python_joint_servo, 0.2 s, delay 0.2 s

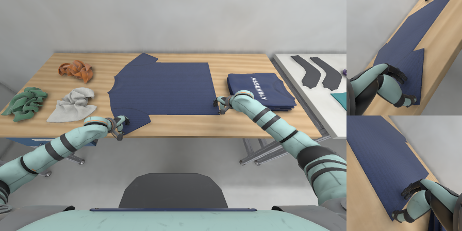R joints 31 45 -35 89 56 -61 39, 535 -254 824, 0 0 -100, 97 26 0, 40, tips 13 13 104, 18 66 105, 4 66 105. L joints 15 56 -37 117 43 -67 62, 410 251 825, 0 0 -100, -98 20 0, 40, tips 12 -13 104, 18 -66 105, 4 -65 105. Torso joints 298. Base. Head 0 53. Camera 103 0 1414, 55 0 -84, 0 -100 0
right.servo_j([0.541, 0.787, -0.619, 1.556, 0.970, -1.072, 0.673])
right.gripper.move(0.040)
right.move_thumb(0.013, 0.013, 0.104)
right.move_index(0.018, 0.066, 0.105)
right.move_middle(0.004, 0.066, 0.105)
left.servo_j([0.255, 0.983, -0.654, 2.050, 0.749, -1.167, 1.086])
left.gripper.move(0.040)
left.move_thumb(0.012, -0.013, 0.104)
left.move_index(0.018, -0.066, 0.105)
left.move_middle(0.004, -0.065, 0.105)
torso.move(0.298)
base.move(0.000, 0.000, 0.000)
head.move(0.000, 0.920)

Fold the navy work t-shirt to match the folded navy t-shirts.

right.servo_j([0.544, 0.777, -0.623, 1.536, 0.962, -1.058, 0.663])
right.move_thumb(0.013, 0.013, 0.105)
right.move_index(0.018, 0.065, 0.106)
left.servo_j([0.257, 0.973, -0.658, 2.034, 0.740, -1.157, 1.079])
left.move_middle(0.004, -0.066, 0.105)
